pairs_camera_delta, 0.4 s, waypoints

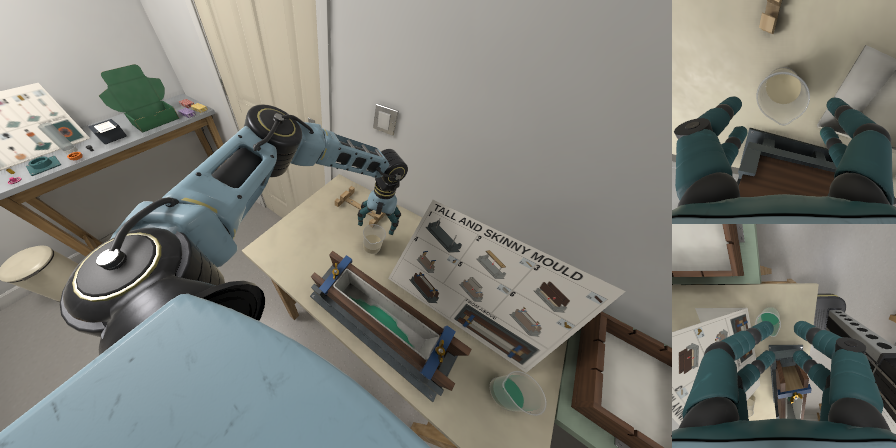R 449 297 267, 0 63 78, -64 60 -48, 20, tips 19 -18 131, 19 18 131, -19 18 131, -19 -18 131. L 135 -4 734, -1 63 77, 94 28 -22, 86, tips 18 51 131, 19 -51 131, -19 -51 131, -19 51 131. Base. Head 39 51. Camera 1572, 0 -63 -78

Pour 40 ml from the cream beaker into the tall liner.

R: position x=+0 y=+1 z=+0 grip=+1 thumb thumb_x=+0 thumb_y=+0 thumb_z=+0 index index_x=+0 index_y=+0 index_z=+0 middle middle_x=+0 middle_y=+1 middle_z=+0 ring ring_x=+0 ring_y=+0 ring_z=+0 | L: position x=+0 y=+10 z=+13 rotation rx=+0.5 ry=+0.1 rz=-0.2 grip=+1 thumb thumb_x=+0 thumb_y=+0 thumb_z=+0 index index_x=+0 index_y=+0 index_z=+0 middle middle_x=+0 middle_y=+0 middle_z=+0 ring ring_x=+0 ring_y=+0 ring_z=+0 | base forward=+0 left=+0 turn_left=+0.0
